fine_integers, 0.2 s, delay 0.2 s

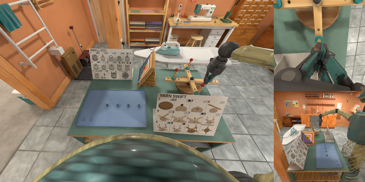R 686 -462 1047, 0 0 -100, -35 -94 0, 0. Base. Head 3 50. Camera 128 3 1565, 64 4 -77, 6 -100 0
68565,-46167,104662,-30896,5655,-52,0,0,0,0,573,8749

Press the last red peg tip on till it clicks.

67482,-45453,111929,-30869,5653,-69,4000,0,1,-3,579,8746
